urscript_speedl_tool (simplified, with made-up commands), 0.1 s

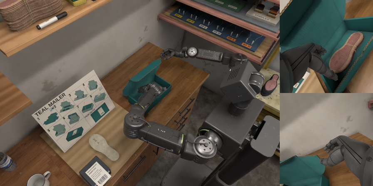R 173 986 1081, -83 34 -44, -47 0 88, 28, tips 13 19 104, 17 59 105, 4 59 105, -11 60 102, -23 62 92. L 49 1065 801, -1 100 1, 48 1 -88, 77, tips 13 6 105, 17 -84 105, 3 -83 106, -11 -84 102, -23 -81 89. Base. Camera 2082, 1 79 61, 100 -1 0

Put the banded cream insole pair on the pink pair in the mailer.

right: speedl(in_tool([0.000, 0.000, 0.000, 0.00, 0.00, 0.00]), a=5)
right: rq_move(169)
right: set_thumb([0.000, 0.000, 0.000])
right: set_index([0.000, 0.000, 0.000])
right: set_middle([0.000, 0.000, 0.000])
right: set_ring([0.000, 0.000, 0.000])
right: set_little([0.000, 0.000, 0.000])
left: speedl(in_tool([-0.221, 0.150, 0.004, 0.00, 0.00, 0.77]), a=5)
left: rq_move(15)
left: set_thumb([0.000, 0.000, 0.000])
left: set_index([0.000, 0.000, 0.000])
left: set_middle([0.000, 0.000, 0.000])
left: set_ring([0.000, 0.000, 0.000])
left: set_little([0.000, 0.000, 0.000])
set_base([0.000, 0.000, 0.00])
